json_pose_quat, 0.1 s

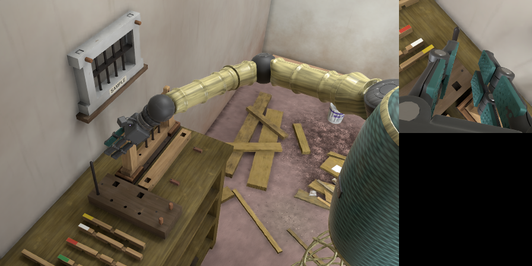R 888 -158 255, 68 22 -70, 32 -95 0, 30. Base. Camera 489 704 1214, 9 -72 -69, -98 -17 4
{"arm": {"position": [0.888, -0.158, 0.255], "rotation": [0.061, -0.910, -0.149, -0.382], "gripper": 0.030}, "base": [0.000, 0.000, 0.000]}

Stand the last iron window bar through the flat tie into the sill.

{"arm": {"position": [0.911, -0.134, 0.243], "rotation": [0.074, -0.904, -0.178, -0.382]}}
